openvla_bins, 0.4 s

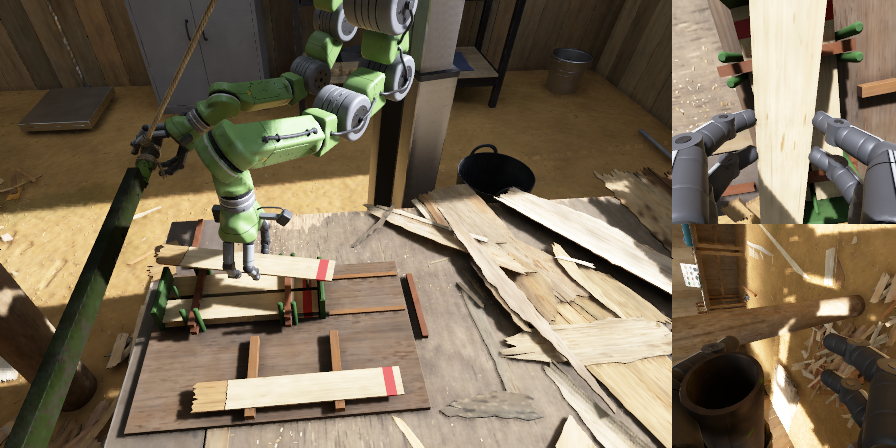R -490 -174 1081, -81 57 13, 47 51 72, 73, tips 18 -46 147, 18 42 146, -18 42 146, -18 -45 146. L -165 72 798, 1 73 68, -14 68 -72, 46, tips 18 31 146, 18 -31 146, -18 -31 146, -18 31 146. Base. Camera 1438, 0 -72 -69

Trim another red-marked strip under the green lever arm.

128 128 128 128 128 128 145 128 128 128 128 128 128 128 128 128 128 128 128 96 82 177 127 141 140 62 128 128 128 128 128 128 128 128 128 128 128 128 128 128 128
